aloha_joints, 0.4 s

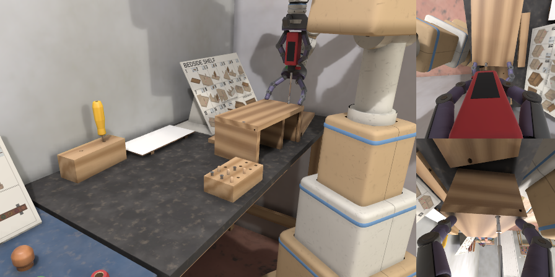R joints 63 0 -101 56 -46 21 -61, 317 62 147, -29 59 -75, -90 -45 0, 110, tips 0 -63 146, 0 64 146. L joints 105 -3 -112 105 -64 9 45, 296 52 289, -2 0 -100, 88 47 -1, 34, tips 0 27 144, 0 -24 145. Torso joints 677. Base. Camera -594 813 430, 84 -41 -36, -44 -90 0
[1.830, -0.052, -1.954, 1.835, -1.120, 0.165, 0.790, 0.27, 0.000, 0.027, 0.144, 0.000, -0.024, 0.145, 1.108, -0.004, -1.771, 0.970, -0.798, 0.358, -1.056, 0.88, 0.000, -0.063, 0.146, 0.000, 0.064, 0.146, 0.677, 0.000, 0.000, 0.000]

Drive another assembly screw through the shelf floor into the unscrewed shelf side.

[1.806, -0.056, -1.974, 1.827, -1.107, 0.140, 0.775, 0.15, 0.000, -0.019, 0.117, 0.000, 0.035, 0.099, 1.089, -0.014, -1.788, 0.947, -0.789, 0.342, -1.064, 0.76, 0.000, -0.061, 0.147, 0.000, 0.061, 0.147, 0.676, 0.000, 0.000, 0.000]
